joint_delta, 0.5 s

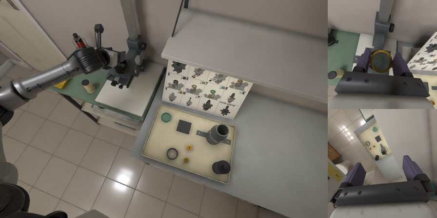R joints 125 6 -92 57 -59 100 -20, 554 18 711, 6 15 -99, 97 -23 2, 94. L joints 34 65 -44 108 28 -51 -126, 583 417 300, 80 6 -59, 7 -100 0, 55. Torso joints 631. Base. Head 24 66. Camera 214 24 817, 37 17 -91, 41 -91 0

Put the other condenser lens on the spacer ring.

L492493495473491525497490 B500500500
